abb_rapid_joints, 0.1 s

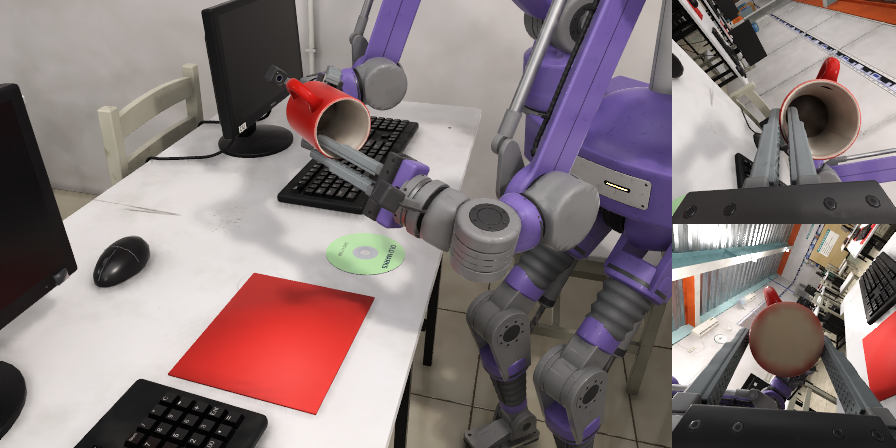R joints 10 43 153 106 74 146, 513 -53 225, 46 87 20, 42 -1 -91, 80. L joints 5 50 149 103 77 146, 537 1 195, 34 -92 18, -43 2 90, 8. Torso joints 276. Camera 866 647 487, -41 -77 -48, -88 47 0
T_ROB_R: MoveAbsJ [10.0,43.2,153.4,105.9,74.5,146.0], vmax, fine, tool0;
T_ROB_R: g_MoveTo 80.0;
T_ROB_L: MoveAbsJ [4.8,49.9,148.9,103.4,76.7,145.6], vmax, fine, tool0;
T_ROB_L: g_MoveTo 7.7;
Set_torso [276.1];

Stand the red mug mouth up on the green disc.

T_ROB_R: MoveAbsJ [14.1,43.3,155.1,104.6,78.4,146.3], vmax, fine, tool0;
T_ROB_L: MoveAbsJ [6.4,48.9,148.4,102.0,77.5,146.1], vmax, fine, tool0;
T_ROB_L: g_MoveTo 0.5;
